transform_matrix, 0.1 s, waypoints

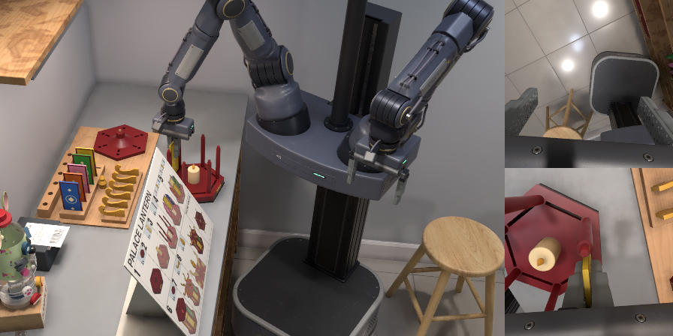R 332 -345 110, 0 0 -100, 29 -96 0, 4. L 344 284 310, 0 0 -100, 0 -100 0, 110. Base. Camera 1508 696 1292, -66 -43 -62, -58 82 5
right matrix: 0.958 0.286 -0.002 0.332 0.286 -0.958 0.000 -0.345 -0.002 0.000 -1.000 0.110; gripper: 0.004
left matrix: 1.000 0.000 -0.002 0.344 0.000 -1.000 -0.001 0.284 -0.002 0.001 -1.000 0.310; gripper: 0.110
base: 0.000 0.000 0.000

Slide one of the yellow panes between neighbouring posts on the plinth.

right matrix: 0.958 0.286 0.001 0.333 0.286 -0.958 0.000 -0.345 0.001 0.000 -1.000 0.103; gripper: 0.000
left matrix: 1.000 0.000 -0.001 0.343 0.000 -1.000 -0.001 0.284 -0.001 0.001 -1.000 0.310
